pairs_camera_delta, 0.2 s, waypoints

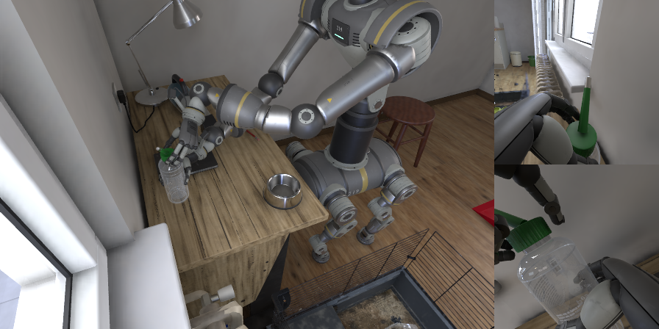R -223 51 864, -5 88 -48, -100 -3 5, 58, tips 12 5 104, 18 75 105, 3 76 105, -10 77 102, -23 76 91. L -223 -28 797, -68 68 28, -37 -64 67, 54, tips 12 -5 104, 20 -71 106, 6 -71 105, -8 -35 49, -18 -34 44. Camera 1453, -1 -73 -69

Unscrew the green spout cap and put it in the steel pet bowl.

R: position x=+0 y=+0 z=+1 rotation rx=-0.1 ry=+0.3 rz=+0.5 grip=-14 thumb thumb_x=+1 thumb_y=+53 thumb_z=-20 index index_x=-1 index_y=-31 index_z=-5 middle middle_x=+1 middle_y=-16 middle_z=-2 ring ring_x=+1 ring_y=-9 ring_z=+0 little little_x=+1 little_y=-2 little_z=+1 | L: position x=+0 y=+1 z=+0 rotation rx=-0.4 ry=+14.0 rz=+18.0 grip=+4 thumb thumb_x=+1 thumb_y=+0 thumb_z=+0 index index_x=+0 index_y=-3 index_z=+0 middle middle_x=+0 middle_y=-3 middle_z=+0 ring ring_x=+0 ring_y=+1 ring_z=+4 little little_x=+0 little_y=+1 little_z=+2
